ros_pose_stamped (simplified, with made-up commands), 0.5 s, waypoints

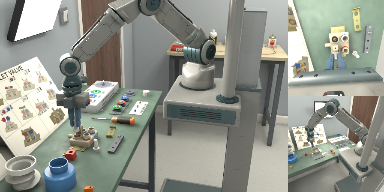R 457 419 90, -1 0 -100, -100 -4 1, 12. Base. Camera -77 1350 603, 26 -90 -36, -96 -28 0
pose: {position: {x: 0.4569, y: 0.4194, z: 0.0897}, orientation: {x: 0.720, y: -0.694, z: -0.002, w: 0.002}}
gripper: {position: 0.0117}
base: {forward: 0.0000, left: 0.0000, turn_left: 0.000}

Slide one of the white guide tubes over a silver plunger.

pose: {position: {x: 0.4571, y: 0.4189, z: 0.0757}, orientation: {x: 0.720, y: -0.694, z: -0.002, w: 0.002}}
gripper: {position: 0.0002}
